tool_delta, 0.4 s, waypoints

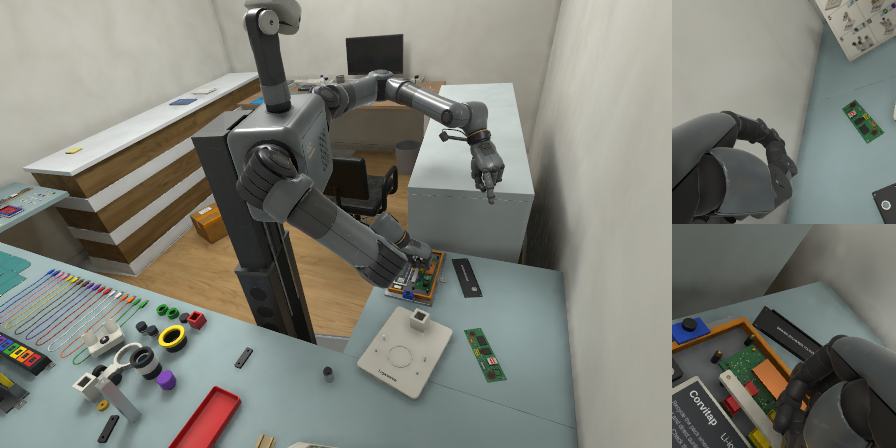R 181 840 875, 0 100 0, 99 0 -11, 0, tips 14 50 103, 24 43 106, 6 43 73, -13 40 66. L 365 562 882, 7 100 -6, -19 7 98, 0, tips 35 -77 94, 30 -110 121, 6 -40 64, -13 -37 59. Base. Camera 877, -7 58 81, 99 12 0

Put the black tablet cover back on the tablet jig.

R493567487501499505518t501468510i503532509m500500501r500500500 L500500501t500500500i500500500m500500500r500500500 B500500500
